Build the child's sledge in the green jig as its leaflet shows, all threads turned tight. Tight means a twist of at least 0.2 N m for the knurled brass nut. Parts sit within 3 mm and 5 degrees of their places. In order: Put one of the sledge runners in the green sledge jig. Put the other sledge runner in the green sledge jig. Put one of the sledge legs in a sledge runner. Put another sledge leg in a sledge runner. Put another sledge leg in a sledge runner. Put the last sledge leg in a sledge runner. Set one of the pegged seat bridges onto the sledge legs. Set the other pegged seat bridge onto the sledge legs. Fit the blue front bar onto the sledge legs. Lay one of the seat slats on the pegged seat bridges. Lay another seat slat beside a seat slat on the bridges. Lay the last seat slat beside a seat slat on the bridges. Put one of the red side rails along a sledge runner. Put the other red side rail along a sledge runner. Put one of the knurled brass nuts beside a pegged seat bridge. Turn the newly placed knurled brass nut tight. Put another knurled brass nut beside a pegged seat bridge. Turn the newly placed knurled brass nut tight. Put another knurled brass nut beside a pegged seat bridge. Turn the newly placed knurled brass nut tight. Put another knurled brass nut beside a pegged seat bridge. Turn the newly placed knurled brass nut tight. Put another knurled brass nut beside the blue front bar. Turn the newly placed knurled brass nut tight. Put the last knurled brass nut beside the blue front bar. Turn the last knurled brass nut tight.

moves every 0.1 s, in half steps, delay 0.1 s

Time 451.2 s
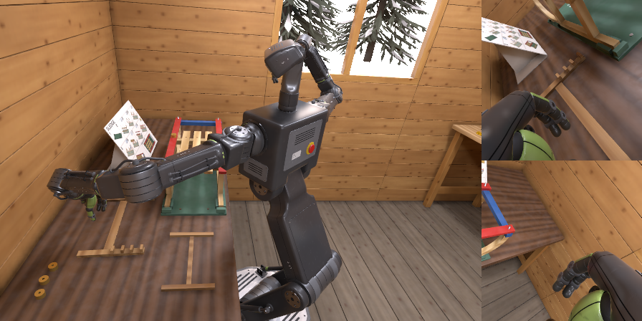C529 R555588622500600500441500581034t515522625i524571626m506572626r490540566l478539560e620597603 L387674449501600500501500400036t515479625i524427626m506428626r490460566l478461560e449602399

L437538424500440502500
L443534434500446502500
L452528445500454502500
L457526453500458502500
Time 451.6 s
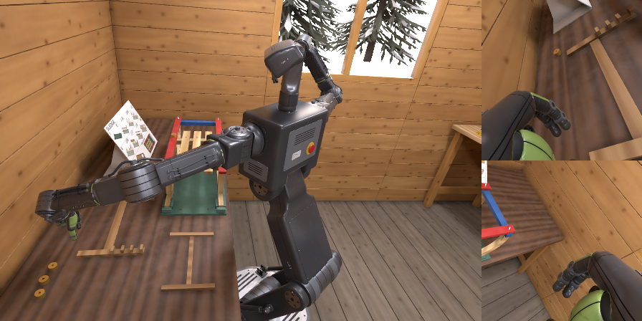C529 R555588622500600500441499581034t515522625i524571626m506572626r490540566l478539560e620597603 L375682434501600500541500409036t515479625i524427626m506428626r490460566l478461560e448602400

L459524453500460502500
L456528449498456500500
L454530449498456500500
L467530462500468502500
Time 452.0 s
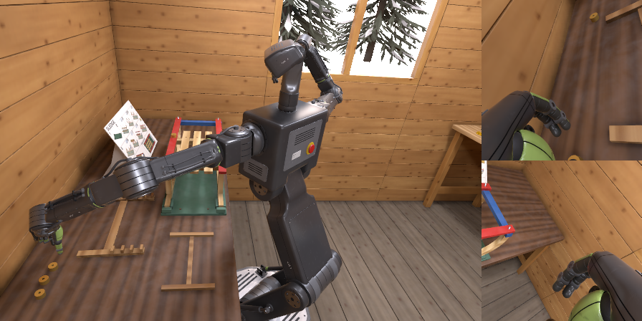C529 R555588622500600500441500581034t515522625i524571626m506572626r490540566l478539560e620597603 L365688423501600500568500427036t515479625i524427626m506428626r490460566l478461560e444603404

L483528479500482502500
L495520488
hold
hold
